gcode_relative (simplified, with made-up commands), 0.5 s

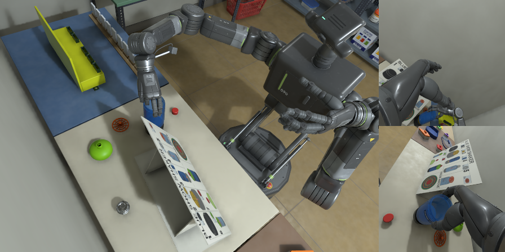R 573 -321 953, 0 0 -100, 43 90 0, 74, tips 15 4 125, 24 93 126, 6 92 125, -10 43 56, -22 42 51. L 466 65 1297, 28 -96 9, -96 -28 -2, 96, tips 15 12 123, 21 -106 124, 4 -106 125, -13 -107 122, -28 -104 102. Base. Camera 934 136 1723, -43 -33 -84, -73 67 11

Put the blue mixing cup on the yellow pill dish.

T1 G91 G1 X7.6 Y16.1 Z-12.0 A-7.3 B3.2 C-0.1 S58.9
T2 G91 G1 X0.6 Y0.6 Z-0.2
